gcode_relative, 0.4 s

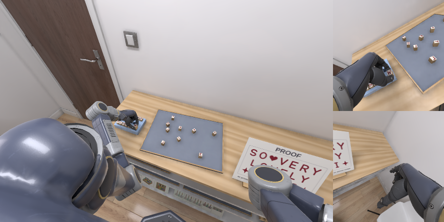R 335 -444 257, 0 0 -100, 68 -73 0, 72, tips 15 -12 123, 15 106 124, 6 44 75, -10 40 66, -22 39 60. L 395 435 86, 3 -27 -96, -99 -11 0, 5, tips 15 -33 125, 15 -62 126, 7 -44 65, -10 -42 58, -22 -41 52. Base. Head 32 47. Camera 101 43 700, 58 36 -73, 53 -85 0

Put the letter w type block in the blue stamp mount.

T1 G91 G1 X0.0 Y0.0 Z0.0 A0.0 B0.0 C0.0 S71.7
T2 G91 G1 X4.2 Y32.6 Z-9.4 A0.1 B0.3 C3.9 S0.0
